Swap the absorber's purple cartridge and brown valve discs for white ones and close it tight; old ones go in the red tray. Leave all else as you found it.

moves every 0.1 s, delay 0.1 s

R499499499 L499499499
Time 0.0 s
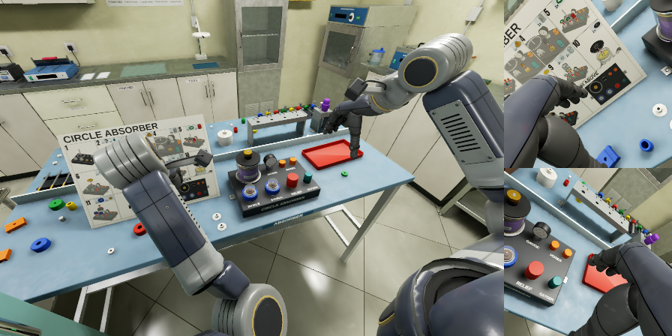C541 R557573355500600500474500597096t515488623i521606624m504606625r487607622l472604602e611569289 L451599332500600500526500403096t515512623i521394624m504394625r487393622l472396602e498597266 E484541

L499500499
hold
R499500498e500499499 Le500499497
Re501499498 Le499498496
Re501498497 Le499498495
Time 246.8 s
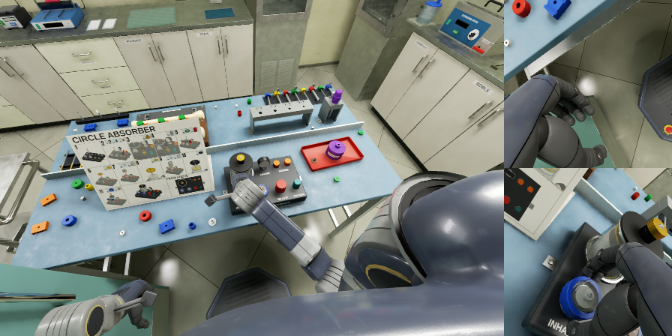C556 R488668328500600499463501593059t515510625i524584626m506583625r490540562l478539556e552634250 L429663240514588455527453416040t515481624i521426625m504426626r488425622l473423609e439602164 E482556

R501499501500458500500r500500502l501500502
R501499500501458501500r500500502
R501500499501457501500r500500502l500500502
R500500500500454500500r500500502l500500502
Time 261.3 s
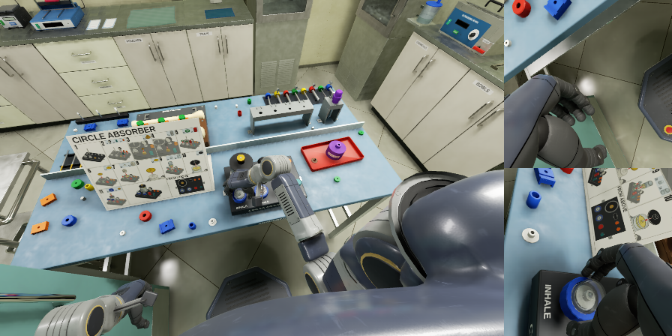C556 R488668328500600500400500509058t515510624i524583625m506583626r490540566l479539559e540634263 L429663240514588455527453416040t515481624i521426625m504426626r488425622l473423609e439602164 E482556

R500499499500447500500
R500499499500448500500
R501499499500456500500t500506500i500495500m500495500
R502499499500477500500
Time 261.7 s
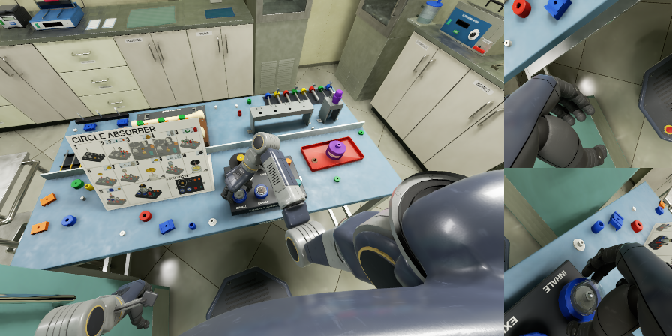C556 R488668328500600500423500436058t515510624i524583625m506583626r490540566l479539559e533629281 L429663240514588455527453416040t515481624i521426625m504426626r488425622l473423609e439602163 E482556

R501500499500495500500i500495500m500495500
R501500499500502500500t500499500i499500500m500495500
R501500499500511500500t500503500i499499500m500498499
R501500499500529500500t501509500i499496500m500497499r500500498l500500498
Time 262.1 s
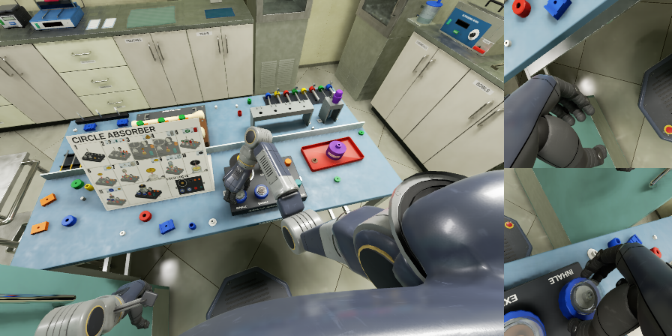C556 R488668328500600500429500429051t515513624i524579625m506578626r490540566l479539559e533629281 L429663240514588455527453416040t515481624i521426625m504426626r488425622l473423609e439602163 E482556

R501500499501545500500t502514498i500494499m500495498r500500497
R501500499501550500500m500494499r500500497l500500497
R501500499500551500500t502514498i500493499m500493498r500500497
R500500499500551500500m500493499r500500497l501501498
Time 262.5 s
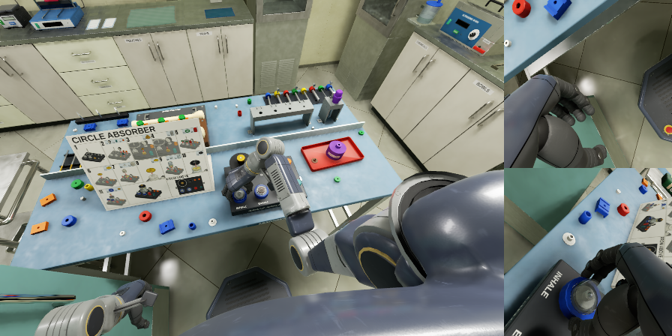C556 R488668328501600500401501487049t515515624i524579625m506578625r490540563l479540557e540634263 L429663240514588455527453416040t515481624i521426625m504426626r488425622l473423609e439602163 E482556

R500500499500550500500r500500497l501501498
R501500499501548500500r500500497l500501498
R500500499501545500500
R500500499501544500500r500501497l500500498
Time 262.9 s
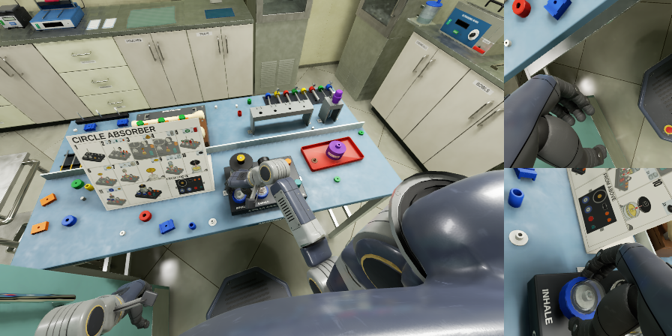C556 R488668328501600500418501557048t515515624i524579625m506578625r490540560l479541554e550634250 L429663240514588455527453416040t515481624i521426625m504426626r488425622l473423609e439602164 E482556

R500500499500543500500
R500500499500543500500l500501498
R500500499501544500500
R500500499501545499500r499501499l500501499
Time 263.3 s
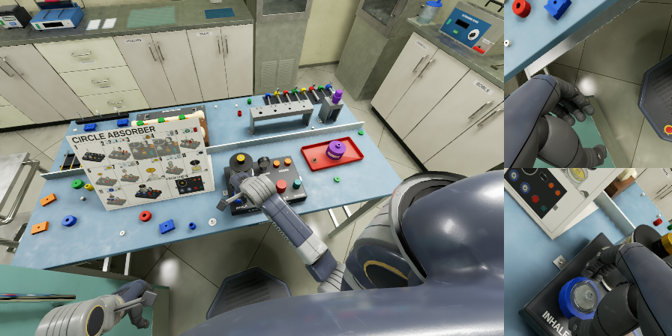C556 R488668328500600499469500595048t515515624i524578625m506578625r490541557l478541552e551634250 L429663240514588455527453416040t515481624i521426625m504426626r488425622l473423609e439602164 E482556

R500500499500548499500
R500500500500551500500
R500500500500552500500r500502499
R500499500499551499500e457494528
